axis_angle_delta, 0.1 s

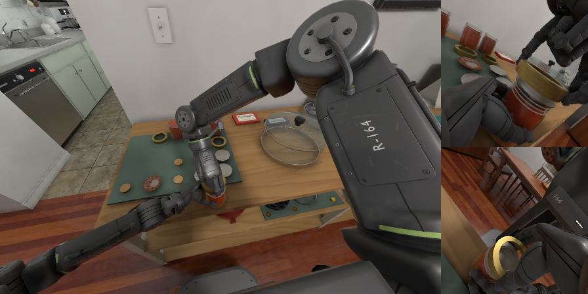R 382 -41 883, 1 1 -100, -97 -24 -1, 68, tips 13 1 105, 20 81 106, 5 81 105, -8 35 47, -18 35 43. L 377 -43 808, -24 -93 -29, -97 25 0, 65, tips 13 -2 105, 18 -82 106, 3 -78 105, -11 -78 103, -23 -77 91. Base. Head -11 45. Camera 133 -15 1281, 69 -14 -71, -19 -98 0

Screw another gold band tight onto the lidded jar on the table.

right position: -0.4 -0.5 -0.3; rotation: -0.22 0.25 0.94 1.9; gripper: 5.3; thumb: 0.2 3.5 -0.3; index: -0.2 -1.9 0.1; middle: 0.0 -1.9 -0.2; ring: 0.0 0.0 0.0; little: 0.0 0.0 0.0
left position: 0.1 0.0 -0.1; rotation: -0.19 0.11 -0.98 0.4; gripper: 5.0; thumb: 0.1 -3.6 -0.6; index: -0.1 1.3 0.2; middle: 0.0 1.3 -0.1; ring: 0.0 0.4 0.0; little: 0.0 0.0 0.0
base: 0.0 0.0 0.0
